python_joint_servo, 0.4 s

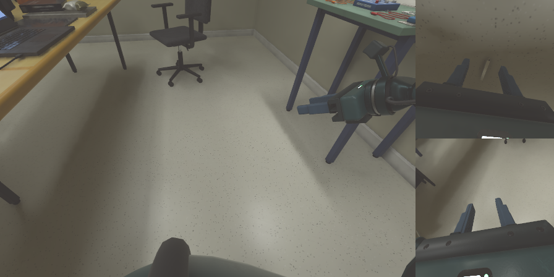R joints 9 55 15 124 -106 73 -4, 470 -313 776, 71 41 -57, 50 -86 0, 43. L joints -26 17 9 49 4 -18 68, 60 485 147, 10 31 -94, -95 32 0, 60. Torso joints 108. Base. Head -9 43. Camera 111 -12 1042, 72 -11 -68, -15 -99 0
right.servo_j([0.158, 0.957, 0.260, 2.167, -1.845, 1.271, -0.071])
right.gripper.move(0.043)
left.servo_j([-0.458, 0.304, 0.156, 0.848, 0.078, -0.309, 1.183])
left.gripper.move(0.060)
torso.move(0.108)
base.move(0.000, 0.000, 0.000)
head.move(-0.150, 0.752)

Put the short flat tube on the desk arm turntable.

right.servo_j([0.163, 0.960, 0.259, 2.167, -1.843, 1.273, -0.069])
left.servo_j([-0.462, 0.298, 0.164, 0.860, 0.065, -0.321, 1.186])
torso.move(0.103)
head.move(-0.148, 0.752)
